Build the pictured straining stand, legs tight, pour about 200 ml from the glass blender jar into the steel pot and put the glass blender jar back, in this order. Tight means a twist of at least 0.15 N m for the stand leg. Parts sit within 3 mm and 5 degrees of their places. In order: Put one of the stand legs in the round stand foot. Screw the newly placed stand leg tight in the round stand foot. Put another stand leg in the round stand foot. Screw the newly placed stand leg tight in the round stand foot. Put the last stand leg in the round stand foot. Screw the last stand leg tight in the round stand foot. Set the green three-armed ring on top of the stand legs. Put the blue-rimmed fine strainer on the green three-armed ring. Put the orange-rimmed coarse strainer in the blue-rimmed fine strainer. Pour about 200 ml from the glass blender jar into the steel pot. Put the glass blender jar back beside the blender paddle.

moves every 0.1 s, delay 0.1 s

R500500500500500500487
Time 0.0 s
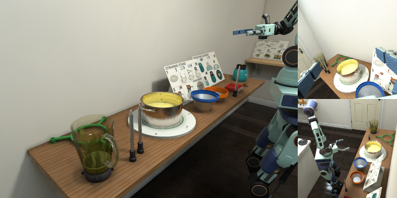C522 R634519559401511489490504599138e698453502

R497503506501500498500
R493507516502500494476
R488512527503499490500
R485517536504499487484
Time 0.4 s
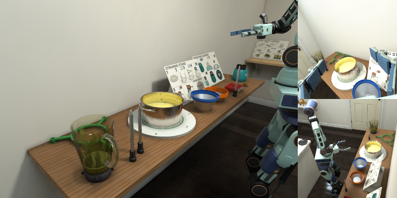C522 R632521564402518489489503599113e696452504

R484520543505500485500
R485521545506500483480
R487522545507499482500
R490523545506499482480
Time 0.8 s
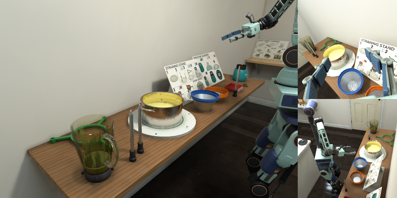C522 R626530583410541489487498599089e686453516

R495524545506499481500
R501526545507498479481
R508527543507498478500
R516527540507498478486
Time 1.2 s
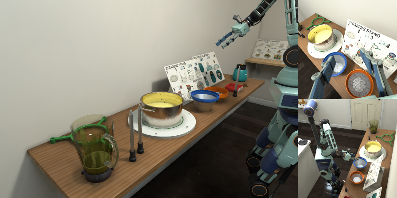C522 R625541602427567490482494598064e674456529

R526527535507497478500
R533527530507497478500
R539525526506497479500
R543523521505497480500
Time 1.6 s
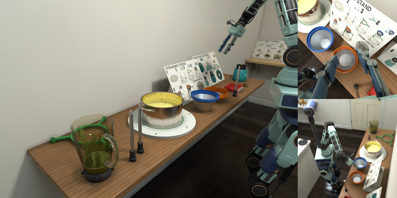C522 R637553617453588494474493596055e665461538

R546523518505497480500
R546521515504497481500
R547520512503496482500
R547519510503496483500
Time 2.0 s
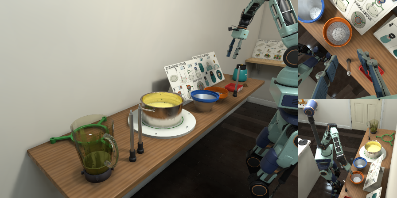C522 R657562624480598497467496594055e661465543

R540516508503497486500
R530512506502498489500
R518507503501499493500
R508503501
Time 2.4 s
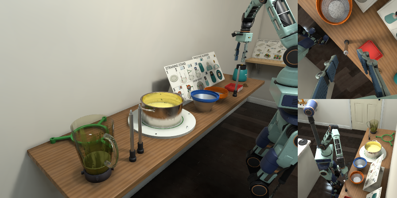C522 R672568627499600499463500593055e658467546

R502500500
hold
hold
R500506499
R500515497
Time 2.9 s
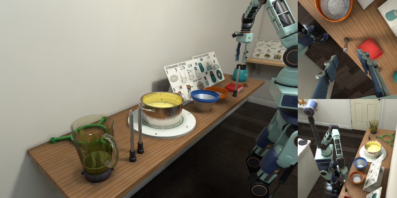C522 R673568627500600500463500593055e657468547

R500526496
R500534497
R500539498
R500540499e490514515
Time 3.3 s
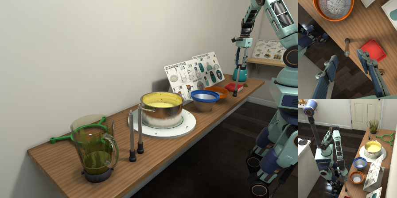C522 R673579626500600500463500593055e656470550

R500540500
R500540500
R501535499
R500526500
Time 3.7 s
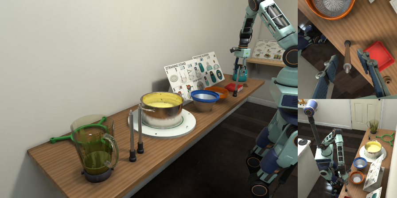C522 R673597625500600499462501593055e652477557

R500515500
R500506500
hold
R500500499500501500460
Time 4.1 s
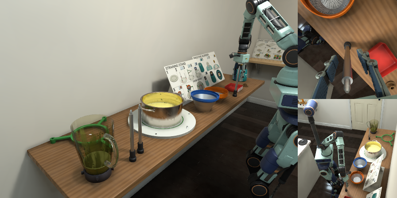C522 R673604626500600500462500593055e652480561

R500500500500501500460
R500500500500500500460
R500499500500500500460
R500499500500500500465
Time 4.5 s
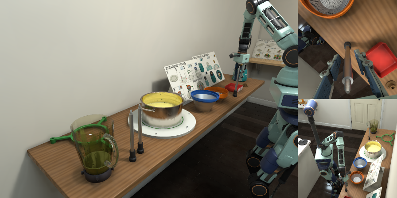C522 R673604625500600500463500593035e652480561

R500500500
hold
hold
hold
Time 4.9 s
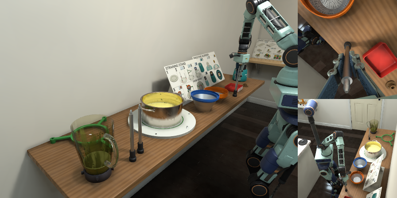C522 R673604625500600500463500593015e652480561

hold
R500493500
R500485500
R499475500
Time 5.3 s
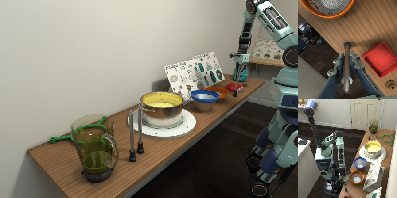C522 R673603625500600500463500593014e652480560

R499468500
R500466500
R500469501
R500476501
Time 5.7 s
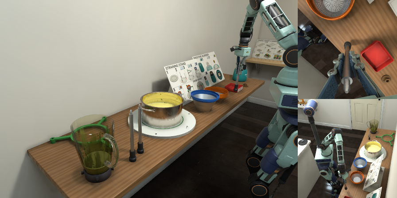C522 R673591625500600500463500593014e653474554

R501484500
R500492500
hold
hold
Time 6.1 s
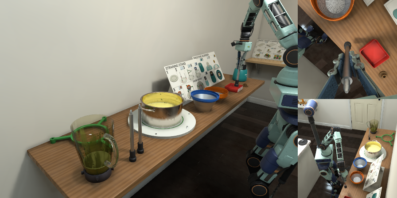C522 R673583625500600500463500593014e655471551

hold
R492496490500489500500
R483491480501476500500
R474487470501465500500
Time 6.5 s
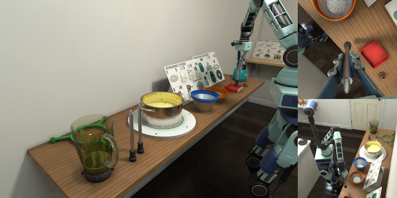C522 R672583624500600499457501590014e655470550

R468486463500458500500
R466486460499454500500
R466486460499453500500
R466487460499453500500
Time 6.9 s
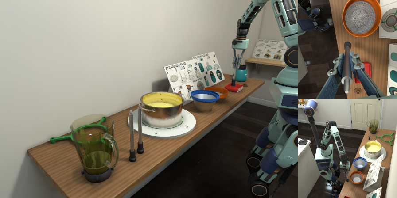C522 R659577609500600501413500549014e661461534

R465489459499453500500
R464490458499452500500
R465490458499452500500
R465491458499451500500
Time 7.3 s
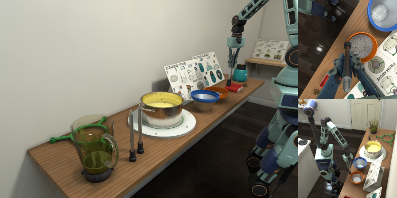C522 R643572592500600501402500478014e669455522

R465491459499452500500
R465491459499452500500
R464492458499451500500
R465494458499452500500
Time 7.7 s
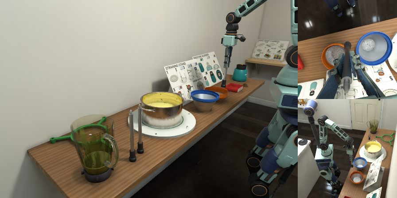C522 R627568574501600501443501418014e674453516

R464496458499452501500
R464498458499452501500
R464499458499450501500
R464500458499451501500
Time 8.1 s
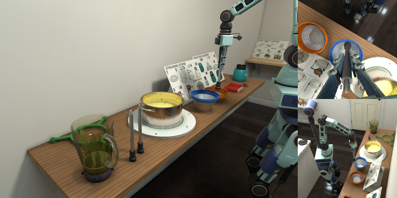C522 R611566556500600500514500401014e673453513

R465500458499452501500
R465501458500451501500
R465502458500451501500
R465503458499451501500
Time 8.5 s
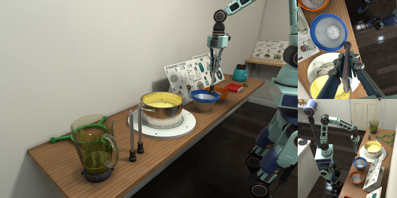C522 R595566538500600500578500438014e667455512

R464503458499451501500
R465503459499452501500e474509495
R465504459499452501500
R465504459499451501500
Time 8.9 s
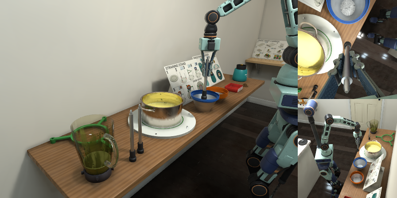C522 R579568520501600500600499508014e655458510

R465503459500451501500
R466504459499452502500
R468506461499455502500
R474507470499464501500
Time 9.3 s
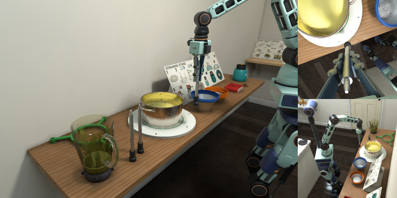C522 R563570502501600500568499573014e642464509

R481506479499474501500
R491504489499487501500
hold
hold
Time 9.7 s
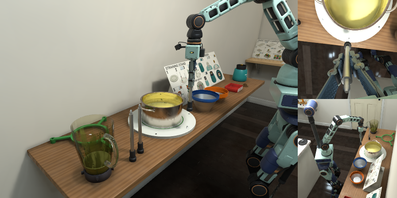C522 R554572492501600500533500594014e633470509

R500499501500500500500
hold
R500502501
R500512504
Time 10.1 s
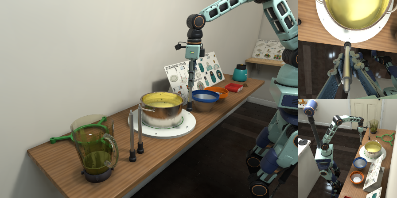C522 R554572492500600500533500595014e633470509

R499523507
R499532508
R500536507
R500537504
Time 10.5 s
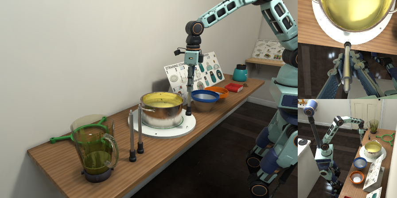C522 R554581494500600500533500594014e630473510

R500533502
R500524500e492508496
R500514500
R500510499
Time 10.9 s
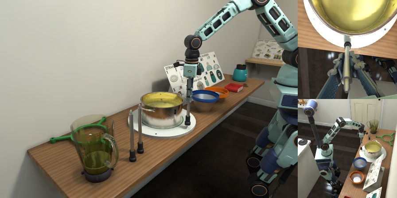C522 R554595496500600500533500595014e625477510

R500509500
R500508500
R501506499
R499504500
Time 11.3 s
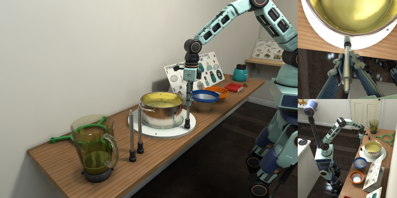C522 R554600495501600500533500595015e623479509

hold
hold
R499504500500525500500
R499504500500550500500
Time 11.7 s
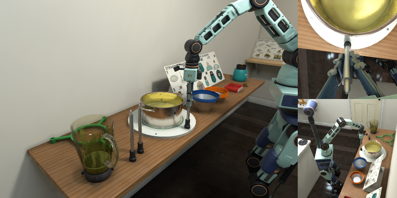C522 R554600495500600500533500595014e623479509

R499504500500558499500
R499504500500559499500
R499504500501559499500
R499504500501560499500e500502477
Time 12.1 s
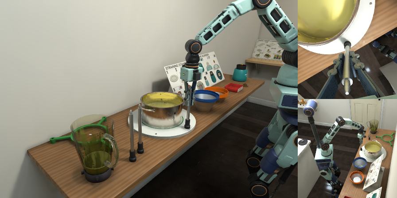C522 R555599495500600499591500542014e624478503

R498504500501560499500e500503477
R498504500501559499500e499504479
R498504500500560499500e499504480
R498504500500559499500
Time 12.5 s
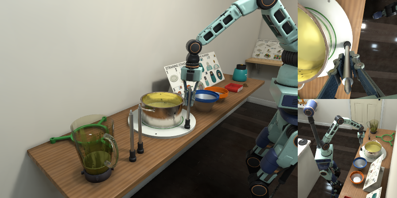C522 R555599495500600500589500455014e625478494

R498504500500560499500
R498504500500560499500
R498504500500559499500
R498504500500559499500e499509479
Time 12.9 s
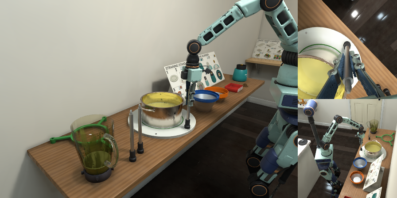C522 R555599495500600500520500402014e625479487

R498504500500559499500e499510478
R498504500500560499500
R498504500500559499500
R498504500501560499500
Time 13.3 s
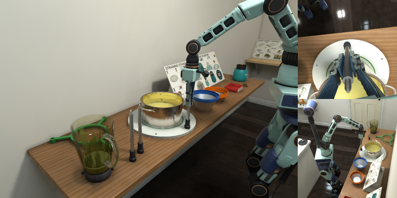C522 R555599495500600500437500423014e626482478

R498505500501560499500
R498505500501560500500e499514478
R498505500501560500500e500515477
R498505500501559499500e499516479
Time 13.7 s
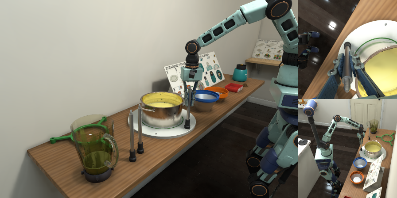C522 R555599495500600499400500502014e626486470

R498505500501559499500e499516481
R498505500501555499516e499515483
R498505500501535500500e499511489
R499504500500513500500e499505495
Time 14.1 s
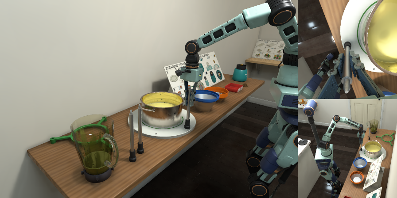C522 R554600495500600500437500577016e626492463

hold
R500499500500496500500
R500500500500475500500
R500500500500453500500
